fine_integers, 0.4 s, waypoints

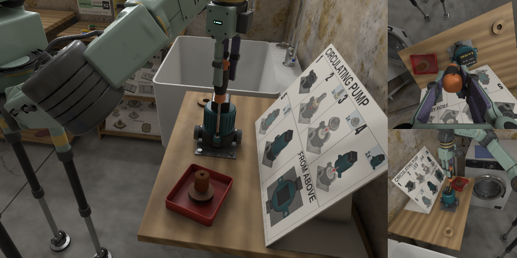R 623 190 236, 0 0 -100, 11 99 0, 31. Base. Camera 790 -364 511, -31 74 -60, 92 40 2
62254,19027,23628,1785,31352,34,3103,0,0,0

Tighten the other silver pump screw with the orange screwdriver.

62421,19104,23319,16167,26932,-67,2151,-5,-4,1
